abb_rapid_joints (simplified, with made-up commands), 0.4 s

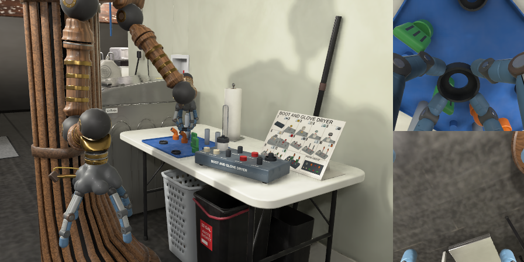R joints 5 -5 50 112 4 -109 -119, 301 -600 92, 0 0 -100, 42 91 0, 195, tips 0 -110 179, 109 0 179, 0 109 179, -109 0 179. L joints -20 42 111 119 -39 -99 -63, 289 587 137, 0 1 -100, -75 -66 -1, 52, tips 0 36 178, 36 0 178, 0 -36 179, -36 0 178. Torso joints 493. Base. Camera 720 -1440 547, -17 96 -20, 98 18 2
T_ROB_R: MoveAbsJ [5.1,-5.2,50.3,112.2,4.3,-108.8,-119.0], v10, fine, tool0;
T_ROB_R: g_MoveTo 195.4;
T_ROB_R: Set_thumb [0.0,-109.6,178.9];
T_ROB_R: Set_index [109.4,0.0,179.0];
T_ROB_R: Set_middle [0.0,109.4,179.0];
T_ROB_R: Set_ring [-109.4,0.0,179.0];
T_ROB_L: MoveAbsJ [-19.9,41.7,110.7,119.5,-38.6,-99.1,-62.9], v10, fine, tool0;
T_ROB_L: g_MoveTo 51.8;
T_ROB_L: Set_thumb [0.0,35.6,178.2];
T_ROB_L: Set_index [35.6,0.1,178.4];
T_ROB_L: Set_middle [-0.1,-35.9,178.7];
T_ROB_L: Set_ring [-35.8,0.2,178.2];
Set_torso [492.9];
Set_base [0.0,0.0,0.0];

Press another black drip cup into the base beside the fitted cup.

T_ROB_R: MoveAbsJ [5.1,-5.1,50.4,112.2,4.3,-108.9,-119.1], v10, fine, tool0;
T_ROB_L: MoveAbsJ [-31.2,49.2,112.3,122.7,-44.7,-96.6,-55.7], v300, fine, tool0;
T_ROB_L: g_MoveTo 37.3;
T_ROB_L: Set_thumb [0.0,28.7,175.3];
T_ROB_L: Set_index [24.8,0.0,174.1];
T_ROB_L: Set_middle [-0.2,-24.9,174.4];
T_ROB_L: Set_ring [-26.0,0.3,174.3];
Set_base [0.1,0.1,0.0];
